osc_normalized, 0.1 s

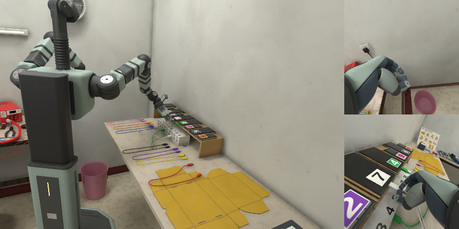R 398 -516 105, 23 -41 -88, -87 -49 0, 0, tips 14 31 90, 16 46 91, 6 37 58, -8 34 52. L 596 134 201, 41 -29 -87, -57 -82 0, 1, tips 15 -30 90, 15 -49 91, 6 -36 62, -8 -34 55. Base. Camera -1002 -581 647, 94 4 -33, 7 -99 8

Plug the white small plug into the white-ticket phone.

[0.000, 0.000, 0.000, 0.000, 0.000, 0.000, 1.00, 0.000, 0.000, 0.000, 0.000, 0.013, 0.002, 0.000, -0.001, 0.010, 0.000, 0.000, 0.000, 0.000, 0.000, 0.000, 0.000, 0.000, 0.000, 0.88, 0.000, 0.019, 0.000, -0.006, -0.019, 0.000, 0.000, 0.000, 0.000, 0.000, 0.000, 0.000, 0.000, 0.000, 0.000]
